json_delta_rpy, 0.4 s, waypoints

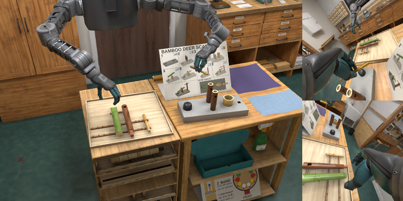R 701 -93 940, 1 -1 -100, 50 86 -1, 68, tips 15 5 125, 21 88 126, 3 89 125, -12 89 121. L 570 406 961, 11 -16 -98, -54 82 -19, 5, tips 14 -37 124, 24 -56 126, 6 -57 126, -10 -42 56. Base. Camera 1914 -130 1786, -80 16 -58, 21 98 -2

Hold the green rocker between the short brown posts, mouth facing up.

{"right": {"position": {"x": -0.4, "y": -1.4, "z": -0.3}, "rotation": {"roll": 0.5, "pitch": 0.0, "yaw": -0.1}, "thumb": {"thumb_x": 0.0, "thumb_y": 0.3, "thumb_z": 0.0}, "index": {"index_x": 0.0, "index_y": 0.8, "index_z": 0.0}, "middle": {"middle_x": 0.0, "middle_y": 0.4, "middle_z": 0.0}, "ring": {"ring_x": 0.1, "ring_y": -0.5, "ring_z": -0.1}}, "left": {"position": {"x": -0.5, "y": -1.0, "z": -1.5}, "rotation": {"roll": 0.0, "pitch": 0.2, "yaw": -0.5}, "grip": 0.00, "thumb": {"thumb_x": 2.1, "thumb_y": -15.1, "thumb_z": -5.1}, "index": {"index_x": -1.2, "index_y": 7.4, "index_z": -2.9}, "middle": {"middle_x": -0.6, "middle_y": 6.7, "middle_z": -3.0}, "ring": {"ring_x": 0.0, "ring_y": 0.4, "ring_z": 0.7}}, "base": {"forward": 0.5, "left": -2.5, "turn_left": 8.3}}
